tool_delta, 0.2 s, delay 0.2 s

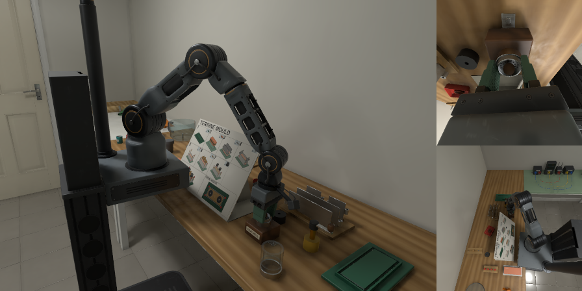R 150 467 747, -6 100 7, -72 0 -70, 42. Base. Camera 1364, 1 31 95, 100 -2 0

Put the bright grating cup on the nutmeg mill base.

R499500503499510500490 B500500500
